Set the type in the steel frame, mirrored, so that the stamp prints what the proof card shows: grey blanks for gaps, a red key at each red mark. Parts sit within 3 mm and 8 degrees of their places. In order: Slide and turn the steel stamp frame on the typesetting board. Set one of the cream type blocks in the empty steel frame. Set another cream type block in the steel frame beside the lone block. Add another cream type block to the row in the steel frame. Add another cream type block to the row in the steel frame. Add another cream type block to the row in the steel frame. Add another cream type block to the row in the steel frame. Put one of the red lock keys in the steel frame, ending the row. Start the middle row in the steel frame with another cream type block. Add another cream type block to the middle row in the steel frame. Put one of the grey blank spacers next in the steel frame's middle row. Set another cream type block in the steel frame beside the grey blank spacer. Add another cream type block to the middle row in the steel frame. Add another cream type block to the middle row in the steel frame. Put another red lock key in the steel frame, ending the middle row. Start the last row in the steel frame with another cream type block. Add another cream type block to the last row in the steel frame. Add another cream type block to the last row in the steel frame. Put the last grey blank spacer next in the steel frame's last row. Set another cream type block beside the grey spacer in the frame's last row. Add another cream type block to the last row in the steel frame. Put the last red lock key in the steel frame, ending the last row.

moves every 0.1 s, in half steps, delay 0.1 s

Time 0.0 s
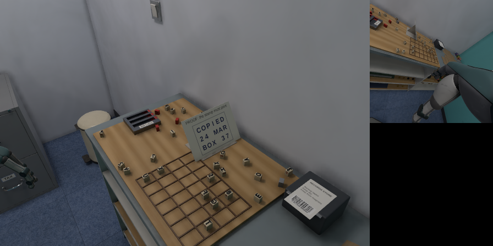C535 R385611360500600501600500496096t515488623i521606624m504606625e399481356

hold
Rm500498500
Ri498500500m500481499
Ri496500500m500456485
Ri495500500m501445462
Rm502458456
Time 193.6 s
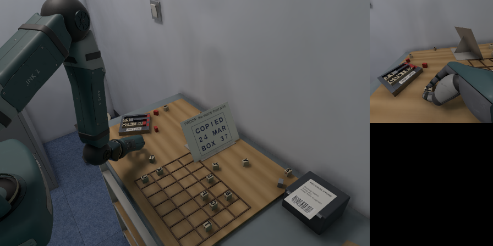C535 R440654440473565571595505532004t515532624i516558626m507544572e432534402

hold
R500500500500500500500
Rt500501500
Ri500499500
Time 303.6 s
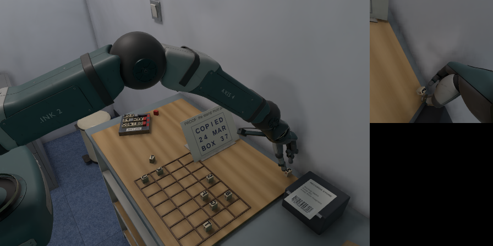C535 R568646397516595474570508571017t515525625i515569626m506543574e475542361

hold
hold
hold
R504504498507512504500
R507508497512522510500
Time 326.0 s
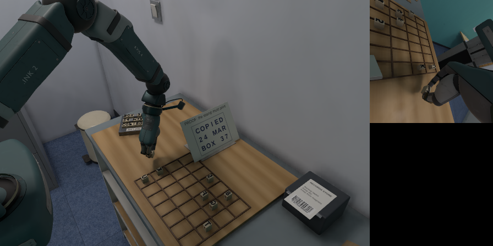C535 R460645423484596522477519404008t515531624i515563625m506544572e439522391

R506480558543420515500
R505488564544410513500
R503490563543406510500
R501494562541404507500
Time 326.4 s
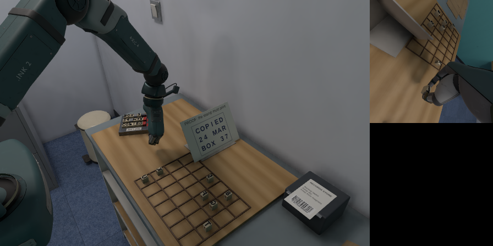C535 R460642436457584532531547417008t515531624i515563625m506544572e437519390

R500496564538402500500
R496498563535402496500
R493498564532400494500
R491498563528400489500
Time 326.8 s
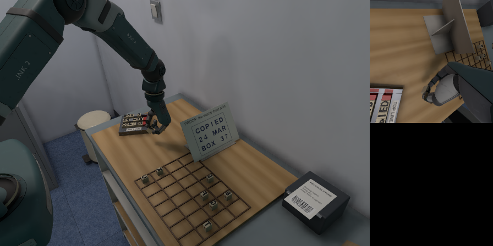C535 R459641450440579511576561479008t515531624i515563625m506544572e435520392

R488498564526400485500
R483498565523400482500
R477500563523400479500
R474500564520402475500
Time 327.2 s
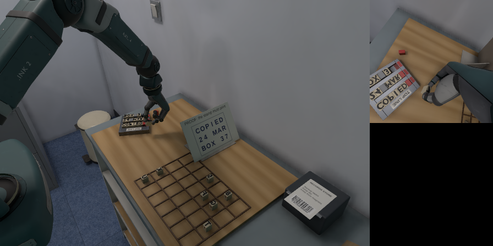C535 R456641461450585487577551538008t515531624i515563625m506544572e432522395

R471500565518402471500
R466502566517404468500
R462504564516410467500
R463504559513420468500
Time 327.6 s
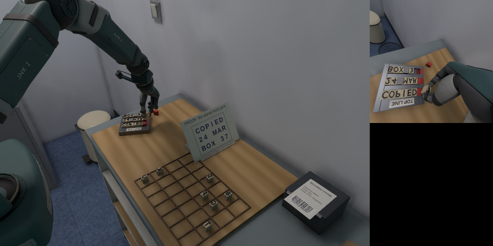C535 R451641474484595474542530586008t515531624i515563625m506544572e426524399

R466502554511432471500
R470504545509448478500
R477506537506462483500
R484508525505476489500
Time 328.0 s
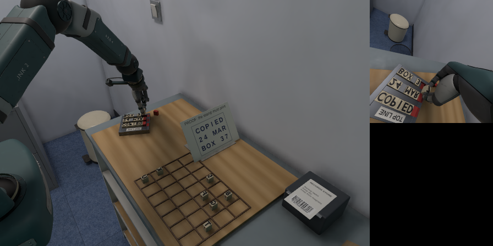C535 R446643485512597479506520598008t515531624i515563625m506544572e422528403

R493508515503488495500
R499506506
hold
R500500500500500500500
